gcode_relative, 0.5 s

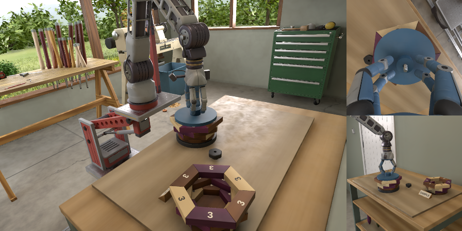R 742 -131 144, -2 -1 -100, -75 66 1, 46, tips 18 -30 147, 18 31 146, -18 31 146, -18 -30 146. Base. Camera 1175 -736 472, -61 67 -43, 76 64 -8

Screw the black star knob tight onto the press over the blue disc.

G91 G1 X70.3 Y-8.2 Z18.5 A-0.1 B-0.2 C-29.2 S45.6
M100 (middle) 0.0 -1.1 0.0
